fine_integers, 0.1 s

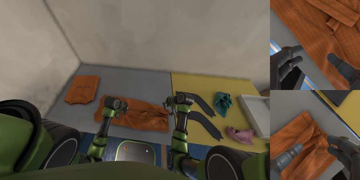R 440 -223 97, -15 -6 -99, -69 -70 15, 46, tips 0 -32 146, 12 31 147, -12 31 147. L 348 152 99, -19 7 -98, 72 -67 -19, 45, tips 0 32 146, 12 -31 147, -12 -31 147. Base. Head 8 56. Camera 103 10 854, 55 8 -83, 14 -99 0
44034,-22267,9746,27946,-11532,-1837,4565,0,-3195,14567,1151,3083,14679,-1152,3075,14685,34794,15215,9950,-27394,-12077,2164,4540,0,3185,14578,1151,-3063,14673,-1151,-3066,14683,0,0,0,1405,9778

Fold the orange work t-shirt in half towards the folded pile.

45023,-22019,9428,28976,-9493,-1413,4587,0,-3181,14570,1151,3022,14674,-1152,3066,14684,35581,11452,9596,-28570,-10049,1667,4621,0,3165,14579,1152,-3050,14673,-1151,-3052,14683,-8,3,0,1405,9779
